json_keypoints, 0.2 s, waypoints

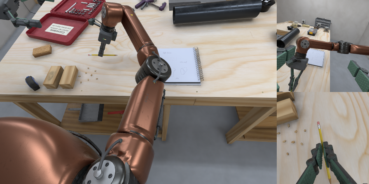R 726 -10 71, 4 45 -89, 100 0 4, 5. L 601 70 395, 5 -97 -23, -100 -3 -7, 138. Camera 56 -331 689, 55 12 -83, 7 -99 -10
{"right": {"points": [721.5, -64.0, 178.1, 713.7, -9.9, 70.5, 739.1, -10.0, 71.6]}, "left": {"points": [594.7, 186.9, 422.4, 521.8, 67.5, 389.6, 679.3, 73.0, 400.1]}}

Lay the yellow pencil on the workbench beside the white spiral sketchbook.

{"right": {"points": [719.4, -78.8, 185.9, 714.6, -25.2, 78.2, 734.9, -25.4, 79.1]}, "left": {"points": [595.2, 186.5, 424.4, 522.3, 67.5, 390.1, 679.8, 72.8, 400.6]}}
